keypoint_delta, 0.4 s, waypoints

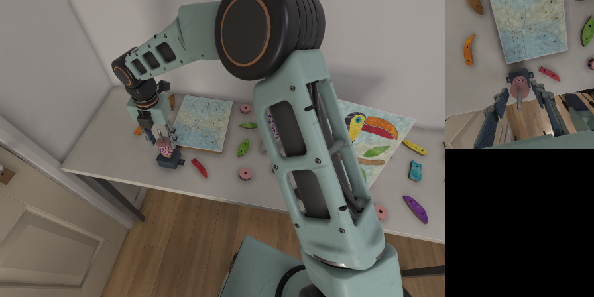R -197 589 415, 0 100 0, 99 0 -14, 59. Base. Camera 721, 0 84 55, 100 0 0

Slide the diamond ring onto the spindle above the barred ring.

R519404497488499501510500497 B500500500
